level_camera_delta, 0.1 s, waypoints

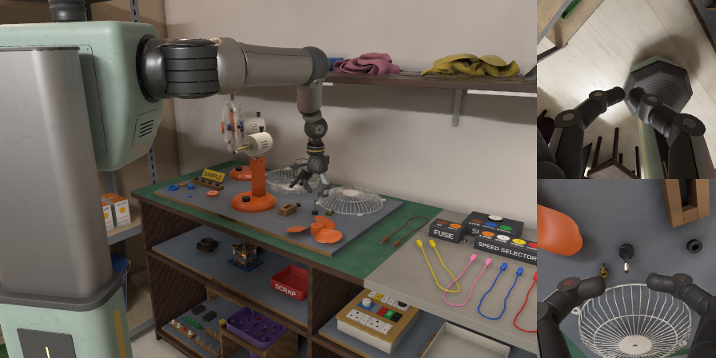R 148 501 1332, 0 100 0, -57 0 82, 36, tips 0 -28 129, 23 103 129, 0 26 131, -23 101 131. L -710 404 1287, -1 100 0, 100 1 7, 3, tips 0 11 145, 23 -103 129, 0 -9 146, -23 -103 129. Base. Camera 1369, -1 31 95, 100 2 0

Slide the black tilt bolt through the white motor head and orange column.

R501551502500500501499t500500500i500499500m500501501r500502499 L500500500500500500499t500500499i500499499m500500500r500499499 B501500500
